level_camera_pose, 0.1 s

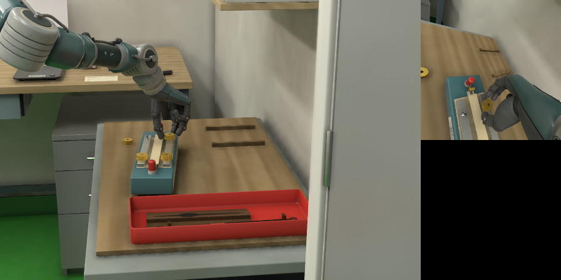R -100 537 1635, 0 100 -2, 70 1 71, 33, tips 15 23 124, 24 71 125, 6 71 125, -10 40 66, -22 39 60. Base. Camera 623, 0 32 95, 100 0 0
R475634659500600498570501571033t500500500i500500500m500500500r500500500l500500500 B500500500

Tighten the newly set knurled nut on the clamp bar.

R475634658501600499552500586033m500499500
